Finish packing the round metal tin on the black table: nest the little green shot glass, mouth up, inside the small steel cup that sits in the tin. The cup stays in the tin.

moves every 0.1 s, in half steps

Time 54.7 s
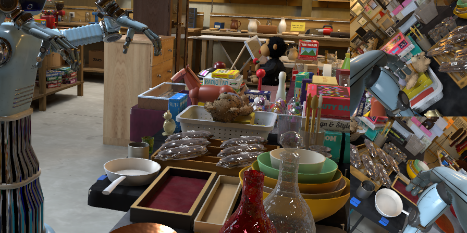C512 R407551690500600500597500475108t516523626i525655627m507655627r489656622l472656603e311549684 L469547795500600500403500525108t516477626i525345627m506345627r489344622l472344603e429532874

hold
Re507506498
Re515518497 Le500500500
Re524524496
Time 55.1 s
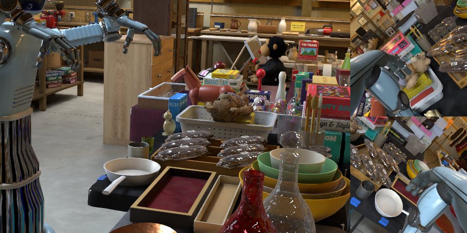C512 R407551690500600500597500475108t516523626i525655627m507655627r489656622l472656603e313551683 L469547795500600500403500525108t516477626i525345627m506345627r489344622l472344603e429532874

Re527528496
Re534530496 L499498502
R509504508t500508501i500488500m500488500r500488500l501494503 L499498502
R528514520t500510502l500491503e517494498
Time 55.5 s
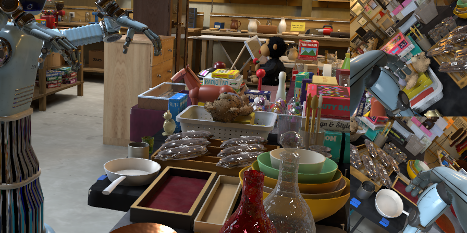C512 R409552691500600500597500475105t516527627i525648628m506648627r489649623l473652606e319556682 L469547795500600500403500525108t516477626i525345627m506345627r489344622l472344603e429532874

R547524531t500511500i500488500m500488500r500488500l500488502e520480498
R565532540t500512500i500488500m500488500r500488500l500488500e520462498
R577540547t500511500i500488500m500488500r500488500l500489499e523446498
R579546551t500507500i500488500m500488500r500488500l500489499e542460498
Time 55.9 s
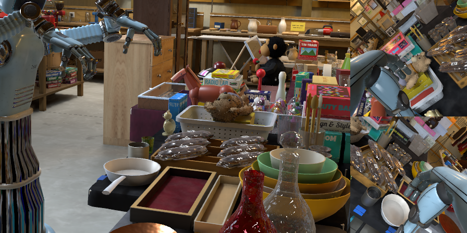C512 R423559700498600500597501475077t516539630i525633627m506633627r489633622l473635606e323547682 L469547795500600500403500525108t516477626i525345627m506345627r489344622l472344603e429532874

R581548550i500495500m500495500r500495500l500496500e571504498 Le501502498
R585550551t500504499i500495500m500495500r500495500l500496500e597540501
R585552554t500509500
R582554554t500502500m500499500r500498500
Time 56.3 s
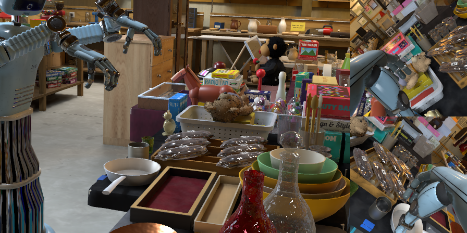C512 R441571711499600500597501475063t516547628i525626627m506627627r489627622l473630606e342552683 L469547795500600500403500525108t516477626i525345627m506345627r489344622l472344603e429532874

R579558551t500509501i500493500m500496500
R578560550t500501500i500499500m500499500
R578562550t500508500i500496500m500497500
R576566549t500501499i500504500m500501500
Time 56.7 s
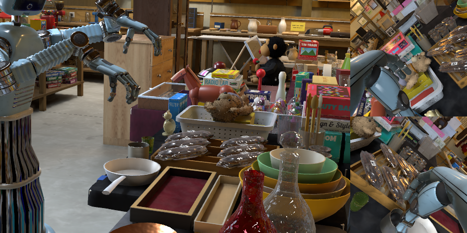C512 R458584722499600500597501475055t516552628i525623627m506625627r489627622l473630606e361563689 L469547795500600500403500525108t516477626i525345627m506345627r489344622l472344603e429532874

R573570546i500503500
R570572544m500502500
R564570542
R556564535
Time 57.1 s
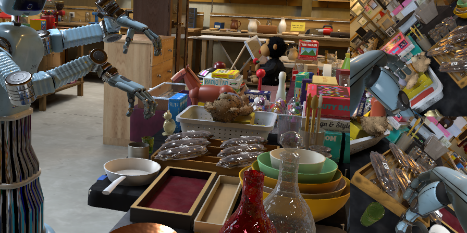C512 R473599731499600500597501475057t516552628i525626627m506626627r489627622l473630606e374572699 L469547795500600500403500525108t516477626i525345627m506345627r489344622l472344603e429532874

R544552528
R530542520
R517528511
R506512505
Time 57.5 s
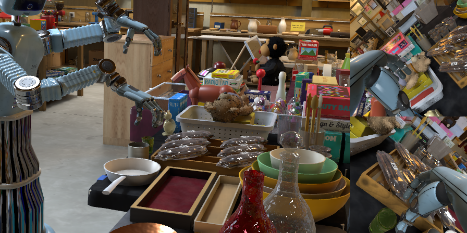C512 R479607735499600500597500475057t516552628i525626627m506626627r489627622l473630606e379577705 L469547795500600500403500525108t516477626i525345627m506345627r489344622l472344603e429532874

hold
hold
R502524507
R506548512
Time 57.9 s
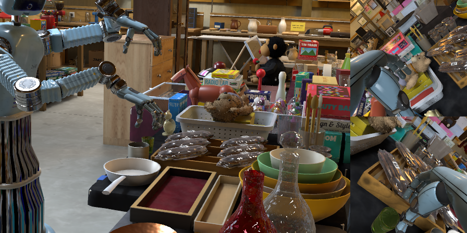C512 R479609735500600500597500475057t516552628i525626627m506626627r489627622l473630606e379579705 L469547795500600500403500525108t516477626i525345627m506345627r489344622l472344603e429532874

R507558511
R502554504e495520506
R499540502
R498526499
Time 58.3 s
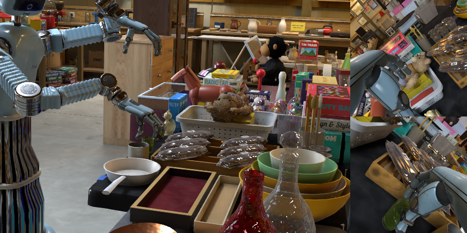C512 R480621737500600500597500475057t516552628i525626627m506626627r489627622l473630606e378583707 L469547795500600500403500525108t516477626i525345627m506345627r489344622l472344603e429532874

R499514502
hold
R500498500
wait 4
R498498499
hold
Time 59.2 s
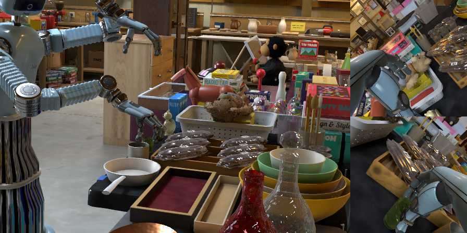C512 R480622737500600500597500475057t516552628i525626627m506626627r489627622l473630606e378584707 L469547795500600500403500525108t516477626i525345627m506345627r489344622l472344603e429532874

hold
hold
Rt500512499i500488500m500488500r500488500l500488500
hold
Rt500511499i500489500m500489500r500489500l500489500
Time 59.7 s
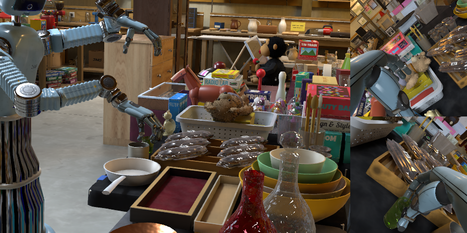C512 R480622737500600500597500475041t516560627i525618628m506617627r489618622l473620606e378584707 L469547795500600500403500525108t516477626i525345627m506345627r489344622l472344603e429532874

Rt500499500i500501500m500503500r500498500l500499500
Rt500501501i499499500r500501500
Rt500502500m500503499
Rt500504500
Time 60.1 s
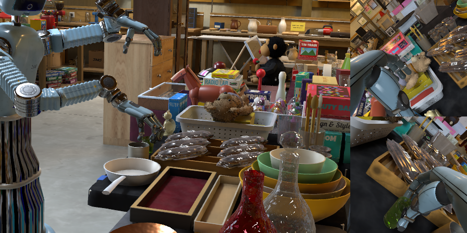C512 R480622737500600500597500475042t516561628i525619628m506620627r489616622l473619606e378584707 L469547795500600500403500525108t516477626i525345627m506345627r489344622l472344603e429532874

Ri500497500m500499500
Rt500504500i500496499
hold
Rt501506499i500494499m500497500r500498500l500498500
R500494500
R500486500i499493500m500497500r500497500l500498500
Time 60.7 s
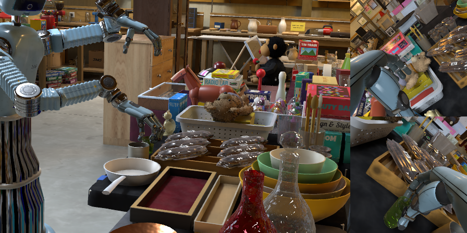C512 R480621737500600500597500475039t516562627i525619627m506618627r489615622l472617606e378584707 L469547795500600500403500525108t516477626i525345627m506345627r489344622l472344603e429532874

R498470499t500506500i499492500m500497500l500498500
R498454496t500507500r500498500l500498500
R495440483m500497499r500498500l500498500
R494428469
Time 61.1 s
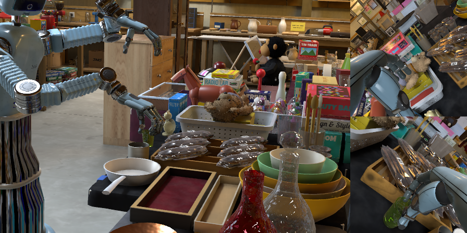C512 R480612735500600500597500475037t516564627i525618628m506616627r489612622l472615606e378580705 L469547795500600500403500525108t516477626i525345627m506345627r489344622l472344603e429532874

R489428450t501509498i499491499m500494499r500496500l500496500
R485440436t501508498m500495500
R482458424t501507499i500492499m500496500
R481476415t501509499i499490499m500496500e461474463
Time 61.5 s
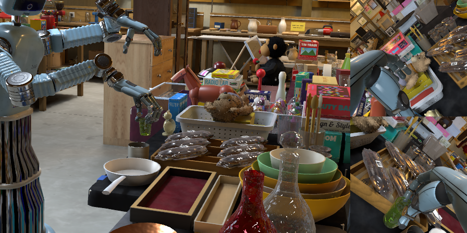C512 R477600721500600500597500475036t516564627i525617628m506615627r489609622l472611606e374573698 L469547795500600500403500525108t516477626i525345627m506345627r489344622l472344603e429532874

R481492415e458478466
R482502424
R485506439
R491508457
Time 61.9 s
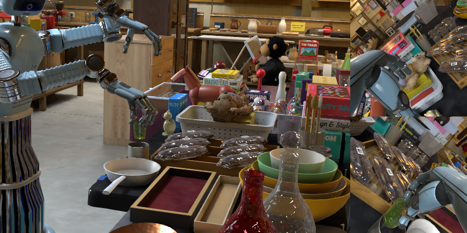C512 R473599705500600500597500475036t516564627i525617628m506615628r489609623l472611606e365570692 L469547795500600500403500525108t516477626i525345627m506345627r489344622l472344603e429532874

R494506472498502499500
hold
hold
hold
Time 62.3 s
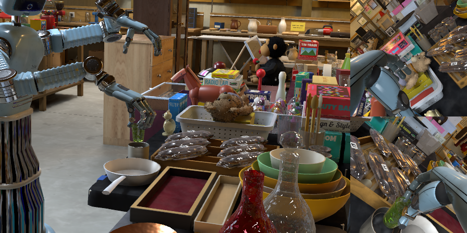C512 R473600701500600500597499474036t516564627i525617628m506615628r489609623l472611606e364570692 L469547795500600500403500525108t516477626i525345627m506345627r489344622l472344603e429532874

hold
hold
R502514501
R503530503
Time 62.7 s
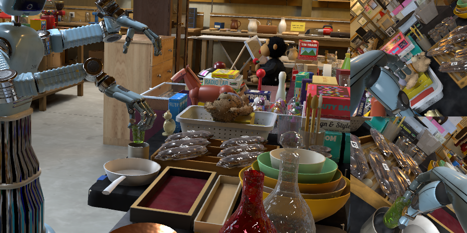C512 R473601701500600500597499474036t516564627i525617628m506615628r489609623l472611606e364570692 L469547795500600500403500525108t516477626i525345627m506345627r489344622l472344603e429532874

R502542501502500501500
R500542500
R499540502
R499534502
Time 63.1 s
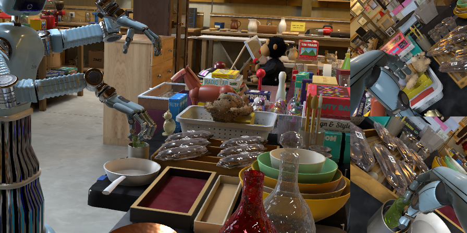C512 R473611702500600500597500474036t516564627i525617628m506615628r489609623l472611606e363575693 L469547795500600500403500525108t516477626i525345627m506345627r489344622l472344603e429532874

R500526500
R500516500
R498506499
hold
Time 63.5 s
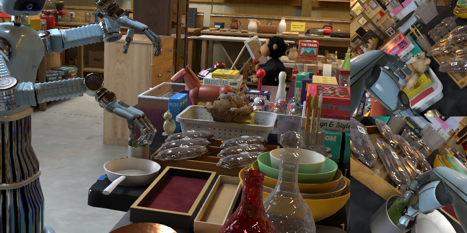C512 R473615702500600500597500474036t516564627i525617628m506615628r489609623l472611606e363577694 L469547795500600500403500525108t516477626i525345627m506345627r489344622l472344603e429532874

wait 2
R499500502t501507499i500492499m500497499
Rt500502500i500497500m500499500
Rt500499500i500501500m500501500r500501500l500501500
R500498500t500497500i499503500m500503500r500504500l500504500
Rt500495501i499505500m500505500r500506500l500506500
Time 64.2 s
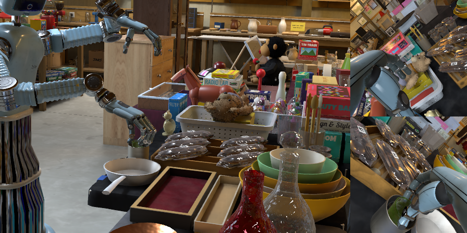C512 R473615702500600500597500474038t516563627i525619628m506616628r489609622l472612606e363577694 L469547795500600500403500525108t516477626i525345627m506345627r489344622l472344603e429532874

Rt500489501i500509500m500509500r500515500l501511499
Rt500491501i500505500m500507500l500510499
Rt500496500i500502499l500509500
R500496500t500494500i500506500m500506500r500508500l500511500
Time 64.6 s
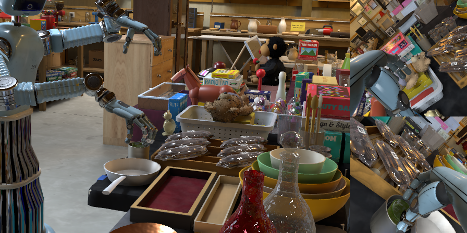C512 R473615702500600500597500474055t516553628i525625628m506625628r489624623l473624606e363577694 L469547795500600500403500525108t516477626i525345627m506345627r489344622l472344603e429532874

R499480502t500487499i500514499m500513499r500514500l500515500
R496458502i500511500m500511500l500512500
R486436504
R477422507t500497500l500502500
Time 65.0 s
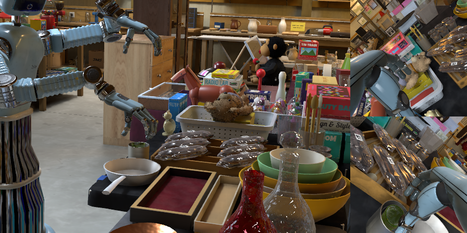C512 R472606702500600500597500474078t516542627i525637627m506637627r489638623l472640606e363573692 L469547795500600500403500525108t516477626i525345627m506345627r489344622l472344603e429532874

R461416510
R447420514e469452475
R446438516
R454456512
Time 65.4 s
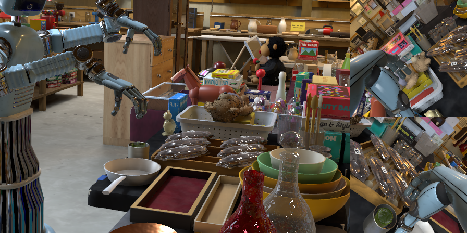C512 R464591704501600500597499474080t516541628i525637627m506637628r489638623l472641606e357564687 L469547795500600500403500525108t516477626i525345627m506345627r489344622l472344603e429532874

R474478507
R490494502
hold
hold
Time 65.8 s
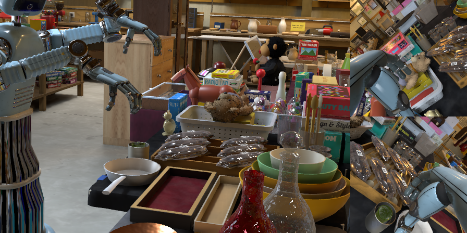C512 R459588705500600500597500474080t516541628i525637627m506637628r489638623l472641606e354562686 L469547795500600500403500525108t516477626i525345627m506345627r489344622l472344603e429532874

R499498502
hold
hold
hold
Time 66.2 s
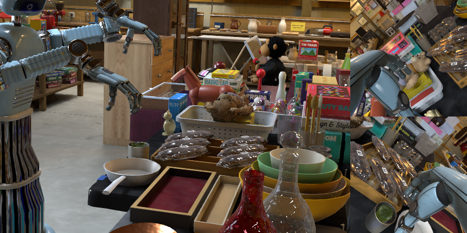C512 R459587705500600500597500474080t516541628i525637627m506637628r489638623l472641606e354562686 L469547795500600500403500525108t516477626i525345627m506345627r489344622l472344603e429532874

hold
hold
